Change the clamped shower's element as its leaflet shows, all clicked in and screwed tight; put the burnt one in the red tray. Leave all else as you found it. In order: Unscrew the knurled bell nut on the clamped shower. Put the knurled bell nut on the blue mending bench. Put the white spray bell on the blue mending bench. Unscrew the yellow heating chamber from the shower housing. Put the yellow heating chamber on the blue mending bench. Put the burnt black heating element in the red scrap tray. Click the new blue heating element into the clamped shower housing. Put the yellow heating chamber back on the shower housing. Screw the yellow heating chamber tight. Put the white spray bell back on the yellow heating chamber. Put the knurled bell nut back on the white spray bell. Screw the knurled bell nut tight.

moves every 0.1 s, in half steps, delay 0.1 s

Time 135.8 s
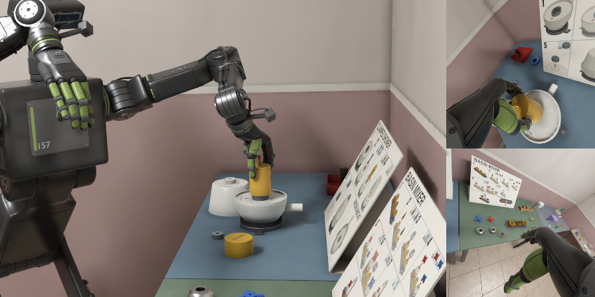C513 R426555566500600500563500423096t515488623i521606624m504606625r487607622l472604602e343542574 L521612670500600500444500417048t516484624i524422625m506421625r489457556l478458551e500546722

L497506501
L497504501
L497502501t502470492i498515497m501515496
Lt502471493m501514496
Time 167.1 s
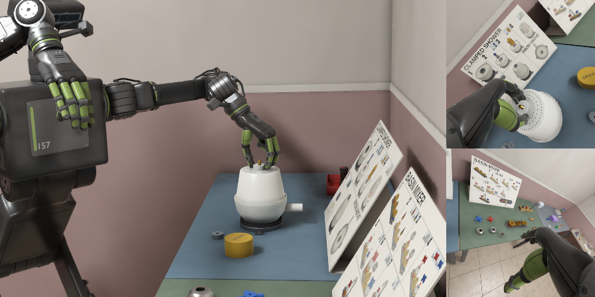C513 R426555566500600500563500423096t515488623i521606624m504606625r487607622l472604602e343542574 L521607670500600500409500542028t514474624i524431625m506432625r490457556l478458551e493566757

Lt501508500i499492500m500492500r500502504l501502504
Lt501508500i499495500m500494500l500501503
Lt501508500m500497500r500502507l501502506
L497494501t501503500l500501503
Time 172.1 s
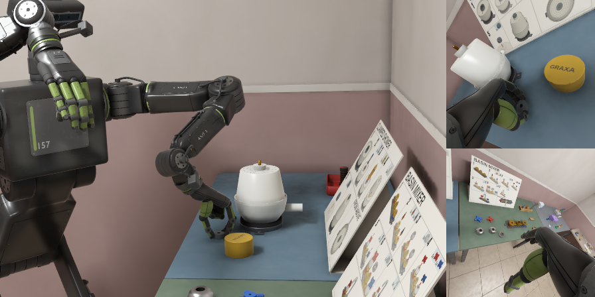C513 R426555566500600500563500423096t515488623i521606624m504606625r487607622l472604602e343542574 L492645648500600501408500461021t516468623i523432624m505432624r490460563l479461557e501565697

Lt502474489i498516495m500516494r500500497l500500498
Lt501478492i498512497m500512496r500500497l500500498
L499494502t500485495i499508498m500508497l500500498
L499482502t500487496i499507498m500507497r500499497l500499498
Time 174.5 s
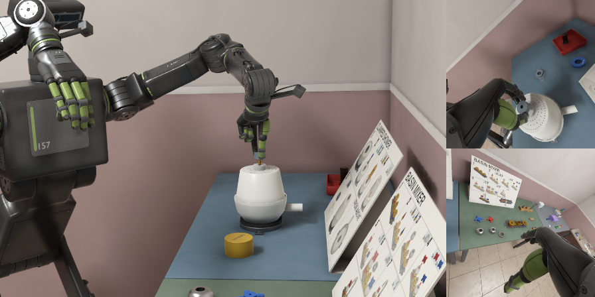C513 R426555566500600500563500423096t515488623i521606624m504606625r487607622l472604602e343542574 L522599670500600500513500401022t515471624i523434625m507433625r490457556l478458551e496537711

Lt501486496i499506498
L497498501t501487497i499506499m499507498
Lt501488497i499505499
hold
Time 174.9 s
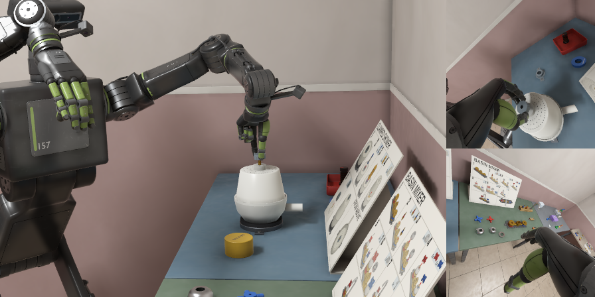C513 R426555566500600500563500423096t515488623i521606624m504606625r487607622l472604602e343542574 L521600670500600500514500401022t515471624i523433625m506433625r490457556l478458551e497537711

Lt501490498m500505498
Lt501491498i500504499
Lt500492498
Lt500494498i500503499m501503498
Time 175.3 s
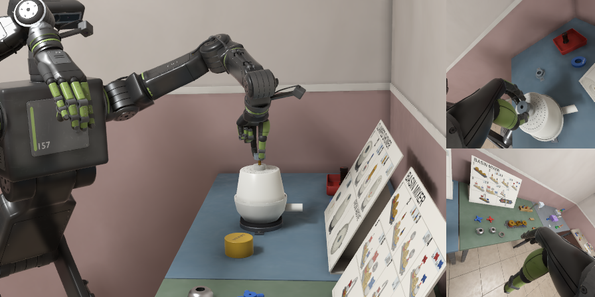C513 R426555566500600500563500423096t515488623i521606624m504606625r487607622l472604602e343542574 L521600669500600500514500401023t516471624i524433625m506433625r490457556l478458551e497537711

L497500501m501503499
L497502501r500500501
L497504501t501489497i499504499m500506498
L497504501t501483495i498508498m499509497
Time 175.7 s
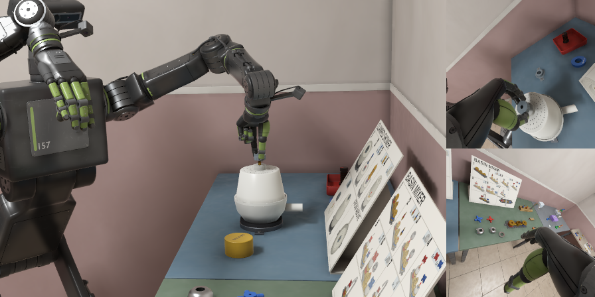C513 R426555566500600500563500423096t515488623i521606624m504606625r487607622l472604602e343542574 L521600669500600500514500401023t515471624i524433625m507433625r490457557l478458551e497537711

L497504501t502481495i498509498m499510497
L497504501r500500499
L499502502t501483495
L499500502t501486496i499507498m500507497
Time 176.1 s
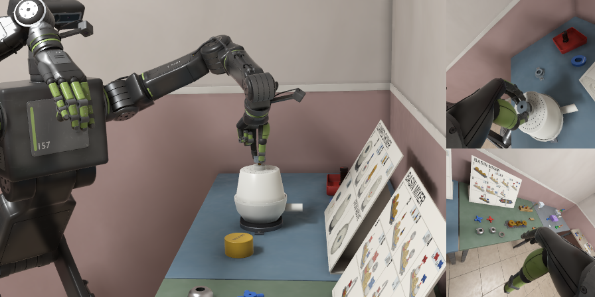C513 R426555566500600500563500423096t515488623i521606624m504606625r487607622l472604602e343542574 L521602669500600500514500401022t516470624i523433625m506434625r490457557l478458551e497538711

Lt500490497i499505499m500505498
L497498501t500493498i500504499m501504498
Lt500494499i500503499m501503499
Lt500494499
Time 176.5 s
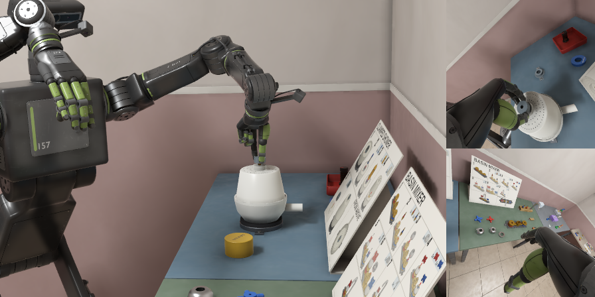C513 R426555566500600500563500423096t515488623i521606624m504606625r487607622l472604602e343542574 L521602670500600500514500401023t516471624i524433625m506433625r490457556l478458551e497538711

L497498501t500490497i499504499m500506498r500500501l501500501
L497502501t501480493i498509497m499510496l501501501
L497506501500508500500t503471489i498513496m499514494
L497504501500548500500t503470488i498515496m499516494r500500499
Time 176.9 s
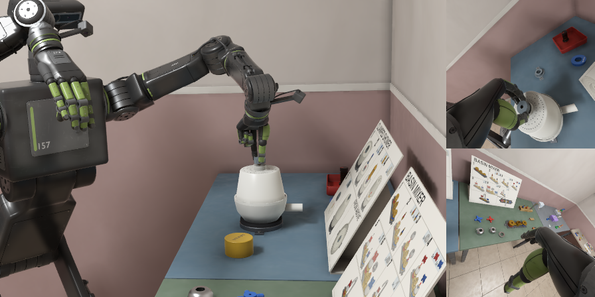C513 R426555566500600500563500423096t515488623i521606624m504606625r487607622l472604602e343542574 L521603670500600500513500401022t515470624i523434625m506433625r490457557l479459552e497538711

L497500501500588500500t503468486i498516495m500516493l500499499e496484533
L497500503500610500500
L498500504500614500500t503470488i498515495m500515494
L498500504499614502500t502472489i498514495m500514494
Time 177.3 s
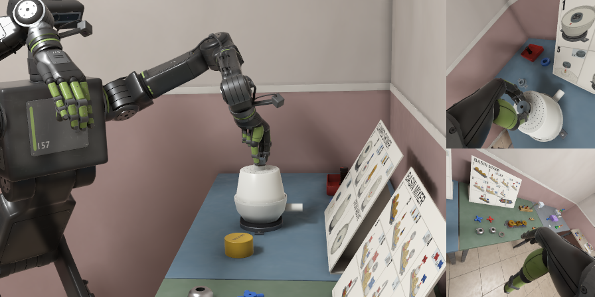C513 R426555566500600500563500423096t515488623i521606624m504606625r487607622l472604602e343542574 L521603670500600500450500414021t516470624i524434625m506434625r490457556l478458551e497536718

L499500502499612502500t502474490i498512496m500513495e508552600
L499500502500612500500t502477492i498511497m500512496e508582611
L498500504498612499500t502479492i498510497m500511496e496594612
L498500504500614500500t501480493i499509497m500510496
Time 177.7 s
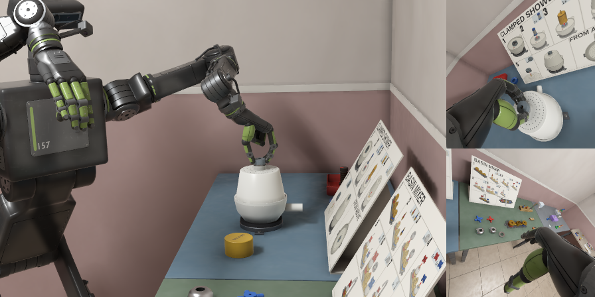C513 R426555566500600500563500423096t515488623i521606624m504606625r487607622l472604602e343542574 L521603670500600500402500480021t516470624i523434625m506434625r490457556l478458551e498546738

L498500504500612500500t501481494i499509498
L499500502500606500500t501477492i499510497m499511496
L499500502499602502500t501475491i498512497m499512496
L500500500499598502500
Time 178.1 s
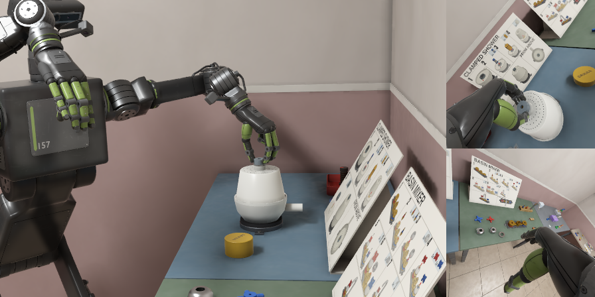C513 R426555566500600500563500423096t515488623i521606624m504606625r487607622l472604602e343542574 L521603670500600501418500558021t516470624i524434625m506434625r490457556l478458551e492562758

L502500501497594501500i498511497
L502500501499590502500t501477492m500510496
L502500501499590502500t501478492i499510497
L502500501499590502500t500479493
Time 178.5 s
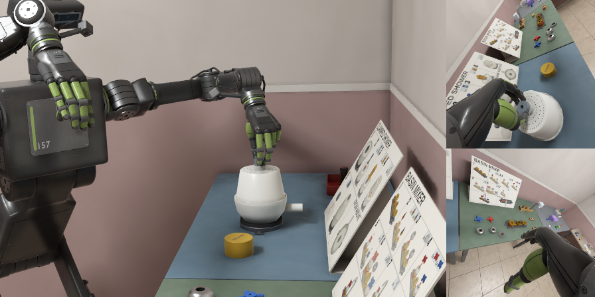C513 R426555566500600500563500423096t515488623i521606624m504606625r487607622l472604602e343542574 L521603670501600501475499597021t516471624i524434625m506435625r490457556l478458551e490566763

L500500500501594503500m500509497
L501500498501600503500
L501500498500606504500e534460419
L501500498501610503500
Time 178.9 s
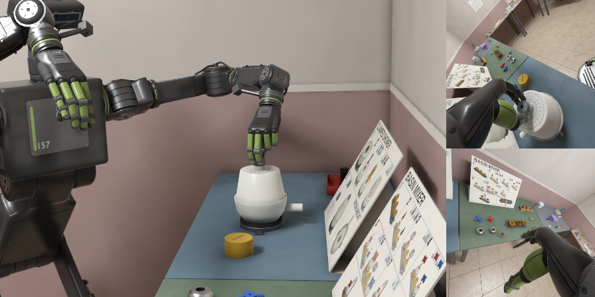C513 R426555566500600500563500423096t515488623i521606624m504606625r487607622l472604602e343542574 L522603670501600500545499589021t517470624i524434625m506435625r490457556l478458551e494561754

L501500498502612501500
L501500498501614503500e524478386
L500500500501614503500
L500500500502614501500e507478396
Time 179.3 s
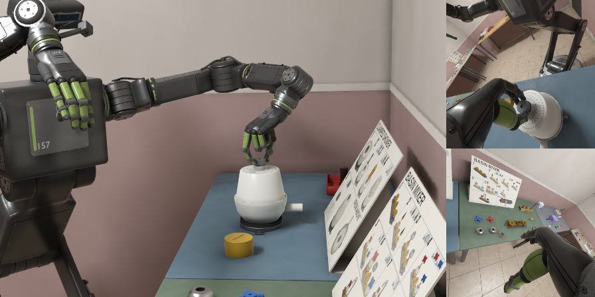C513 R426555566500600500563500423096t515488623i521606624m504606625r487607622l472604602e343542574 L522603670500600499596500526021t517470624i524433625m506434625r490457556l478458551e501555734

L500500500502610501500e498472410
L500500500503606499500t499480493m500511496e489456421
L499500502503588499500e485450441
L501498503502550501500t500479492i498512496m500512495
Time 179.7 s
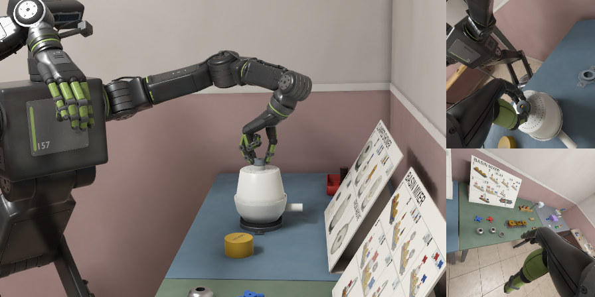C513 R426555566500600500563500423096t515488623i521606624m504606625r487607622l472604602e343542574 L522603670500600499586499450021t515469624i524434625m505433625r490457556l478458551e501549715

L501500503502516501500
hold
Lt503475491i498512496m500513495
Lt502483495i498508498m500509497
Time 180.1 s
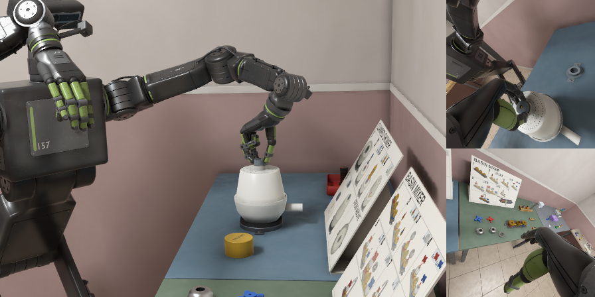C513 R426555566500600500563500423096t515488623i521606624m504606625r487607622l472604602e343542574 L522603670499600499578500438021t513470624i524435624m505434625r490457556l478458551e500545712

Lt501496499i500502499m500502499
Lt500502500i500498500m500499500
Lt500503500i500497500m500497500
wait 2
L498496499500484500500t501505500i500497500m500496500r500501502l500501501
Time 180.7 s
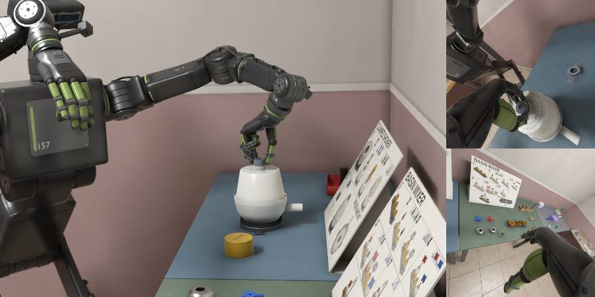C513 R426555566500600500563500423096t515488623i521606624m504606625r487607622l472604602e343542574 L522604670500600500578500438027t513473624i524431625m505430625r490457556l478458551e500545712

L496496498501440498500t501506500m501496500r500502504l500500503
L496496500501400498500r500501503l500501504e510528551
L497496503500384500500t501502501i500498501m501500501r500501506l501503504
L498496505498380499500r500501505l501502505e505538598
